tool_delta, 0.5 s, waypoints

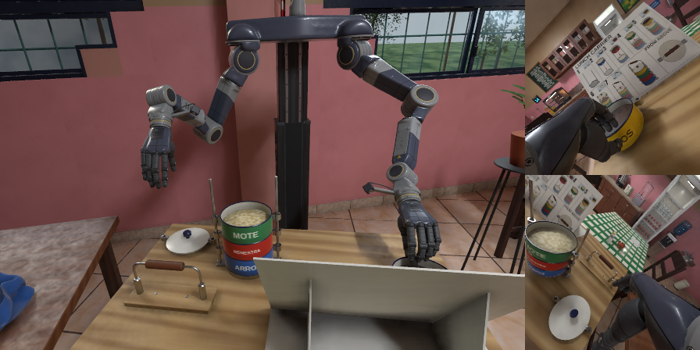R -288 298 755, 0 100 0, 4 0 -100, 96, tips 15 -12 123, 21 106 124, 4 106 125, -13 107 122, -28 104 102. L 356 471 578, -7 89 -44, 14 45 88, 20, tips 15 -29 124, 21 -64 125, 4 -64 125, -12 -65 121, -27 -67 109. Base. Camera 529, -2 38 93, 100 4 0

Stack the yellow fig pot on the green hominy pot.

R500500500500500500500t500500500 L499506511500500500499t500498500i500502500m500502500r500502500l500502500 B500500500
